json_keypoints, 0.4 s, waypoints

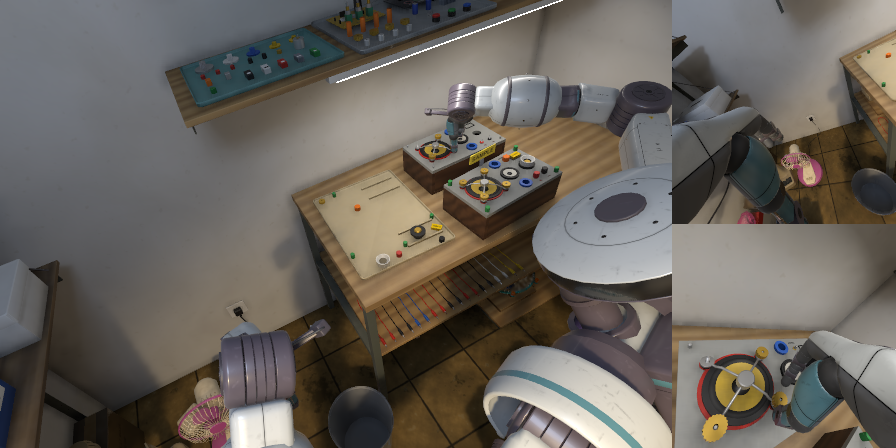R 768 -534 141, 0 0 -100, 45 -89 0, 19, tips 18 30 154, 23 83 155, 9 54 93. L 512 455 294, 0 0 -100, -100 0 0, 119, tips 21 14 152, 30 -130 154, 6 -130 154. Base. Camera 130 503 944, 59 -42 -69, -69 -71 -16
{"right": {"points": [767.5, -534.6, 261.0, 759.1, -516.8, 141.0, 776.6, -551.6, 141.0], "thumb": [17.9, 29.5, 153.8], "index": [22.8, 83.5, 154.7], "middle": [8.6, 54.3, 92.9]}, "left": {"points": [512.0, 455.1, 413.7, 442.5, 455.3, 293.7, 581.5, 455.3, 293.8], "thumb": [21.4, 13.5, 151.9], "index": [29.9, -129.6, 153.6], "middle": [5.8, -130.1, 154.5]}, "base": [0.0, 0.0, 0.000]}

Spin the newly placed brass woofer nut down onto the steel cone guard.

{"right": {"points": [752.3, -518.5, 259.9, 745.0, -502.8, 139.9, 760.7, -534.3, 140.0], "thumb": [21.2, 33.1, 153.1], "index": [22.2, 83.1, 155.3], "middle": [8.6, 54.3, 93.0]}, "left": {"points": [513.0, 456.1, 412.6, 443.4, 456.0, 292.6, 582.4, 456.1, 292.5]}, "base": [0.1, 0.1, 0.000]}
